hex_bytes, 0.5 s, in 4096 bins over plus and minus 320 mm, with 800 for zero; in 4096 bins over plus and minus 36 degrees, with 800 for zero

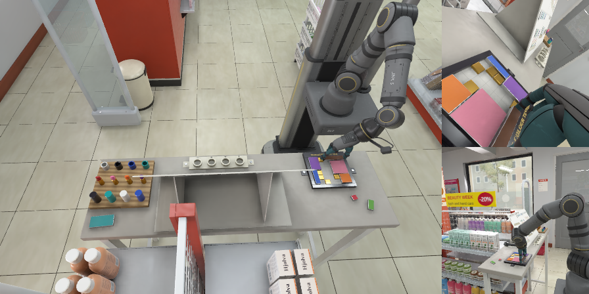R 408 746 506, 0 100 0, -100 0 -5, 47, tips 12 -2 105, 12 80 106, 6 37 57. Base. Camera 1631, 1 81 59, 100 -1 0

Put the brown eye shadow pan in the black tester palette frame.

8008008008008008005B68007E37FF7FF8167FC800800800800800800
